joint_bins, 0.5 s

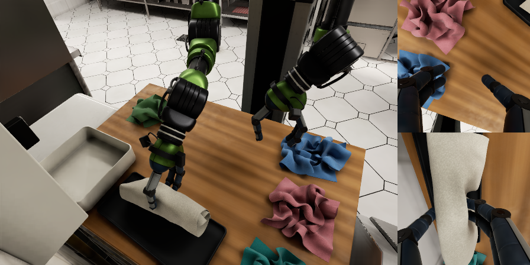R joints -22 35 65 -28 -50 -146, 757 0 83, 27 0 -96, -96 6 -27, 43, tips 0 -52 146, 12 8 147, -12 9 148. L joints 5 4 122 39 -98 119, 520 188 135, 21 0 -98, 37 -93 7, 60, tips 0 39 145, 12 -38 147, -12 -38 147. Torso joints 686. Base. Camera 960 251 600, -57 -39 -72, -50 87 -7

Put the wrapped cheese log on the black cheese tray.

134 163 58 109 165 154 46 128 129 128 128 128 130 128 129 130 128 128 128 128 128 128 122 128 128 128 128 128 128 128 128 128 128 128 128 128
